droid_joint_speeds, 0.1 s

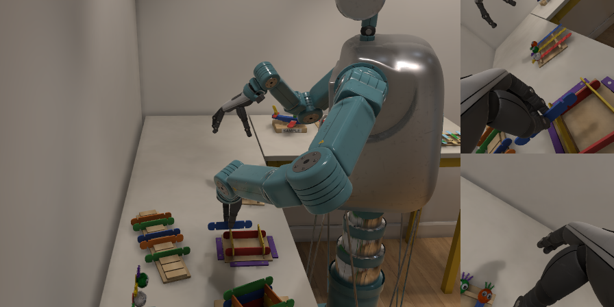R joints 40 23 -42 126 15 -107 49, 456 -122 952, 0 0 -100, 100 0 0, 96, tips 15 -12 123, 21 106 124, 4 106 125. L joints 27 77 -53 121 86 -33 -38, 349 252 843, 3 -7 -100, -42 91 -8, 0, tips 15 -40 124, 24 -53 125, 6 -53 125. Torso joints 318. Base. Camera 56 1287 1508, 25 -88 -40, -96 -28 2

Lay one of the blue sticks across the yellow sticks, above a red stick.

[0.00, 0.00, 0.00, 0.01, 0.00, 0.00, 0.00, 0.00, 0.000, 0.000, 0.000, 0.000, 0.000, 0.000, 0.000, 0.000, 0.000, -0.12, -0.22, -0.09, 0.44, -1.12, -0.07, 0.91, 1.00, 0.000, 0.000, 0.000, 0.000, 0.000, 0.000, 0.000, 0.000, 0.000, 0.001, 0.000, 0.000, 0.00]
